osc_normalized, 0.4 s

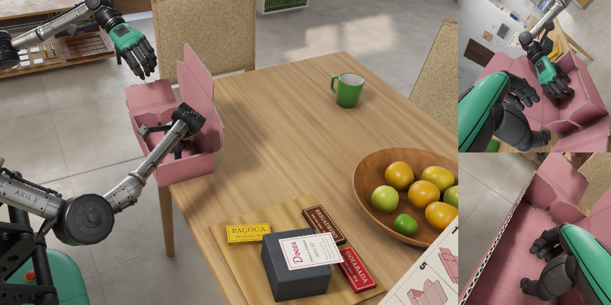R 550 -37 773, 1 0 -100, 11 99 0, 41, tips 15 19 124, 21 75 126, 4 75 125, -13 75 122, -28 78 109. L 528 158 926, 30 -33 -90, -8 93 -37, 45, tips 15 -13 124, 21 -73 125, 4 -73 125, -13 -73 122, -27 -75 109. Base. Camera 255 -929 1591, 35 67 -65, 90 -43 3

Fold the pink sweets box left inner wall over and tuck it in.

[0.000, 0.000, 0.000, 0.000, 0.000, 0.000, 0.01, 0.000, 0.000, 0.000, 0.000, 0.000, 0.000, 0.000, 0.000, 0.000, 0.000, 0.000, 0.000, 0.000, 0.000, 0.000, 0.143, 0.457, -0.183, -0.227, -0.156, -0.284, 0.40, 0.004, -0.057, -0.009, 0.000, 0.033, -0.003, 0.000, 0.022, -0.003, 0.000, 0.000, 0.000, 0.000, 0.000, 0.000, 0.000, 0.000, 0.000]
